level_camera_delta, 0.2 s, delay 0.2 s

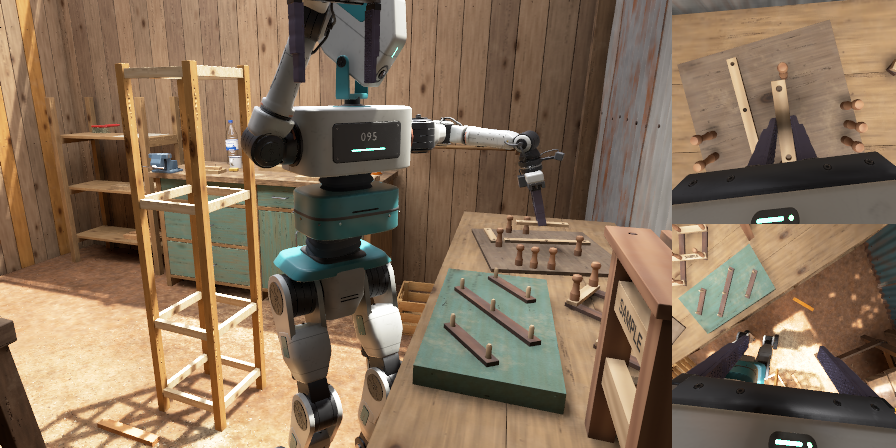R 1 -29 833, 0 100 0, -87 0 -50, 128. L 657 398 1444, 26 96 -7, -26 0 -97, 25. Base. Camera 515, 0 27 96, 100 1 0

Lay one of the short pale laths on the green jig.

R500500500 L459487422500549501475 B500500500
